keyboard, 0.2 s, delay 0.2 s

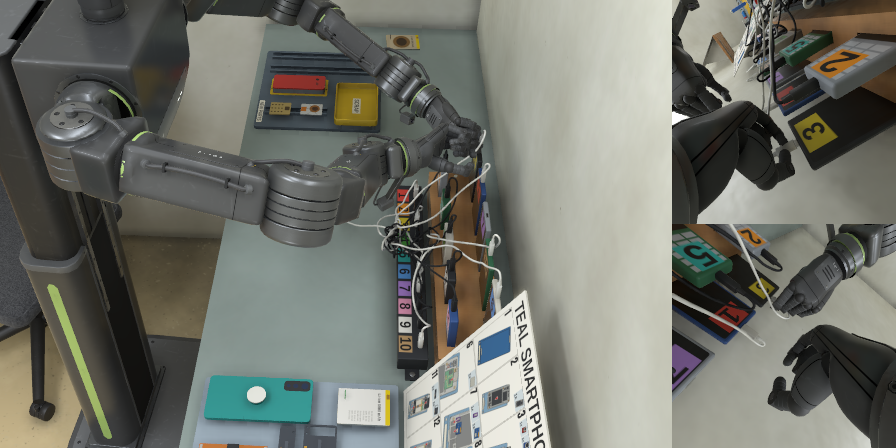R 240 875 1022, 96 14 -23, 23 0 97, 9, tips 14 24 90, 15 55 91, 5 36 63, -8 34 56, -18 33 50. L 274 935 1142, 96 27 -10, 11 -1 99, 0, tips 12 -31 91, 15 -47 93, 6 -38 53, -9 -36 46, -18 -35 43. Base. Camera 1109, 0 71 71, 100 0 0

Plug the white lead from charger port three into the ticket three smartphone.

R> x1
